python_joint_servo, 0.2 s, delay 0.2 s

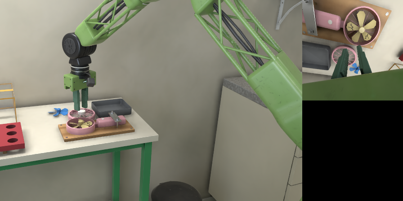R joints -6 42 87 0 51 6, 942 96 887, 0 0 -100, 0 100 0, 25. Torso joints 522. Camera 47 851 1369, 57 -75 -35, -78 -62 5
arm.servo_j([-0.109, 0.739, 1.512, -0.002, 0.887, 0.110])
arm.gripper.move(0.025)
torso.move(0.522)

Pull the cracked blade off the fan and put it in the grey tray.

arm.servo_j([-0.156, 0.722, 1.620, -0.001, 0.799, 0.156])
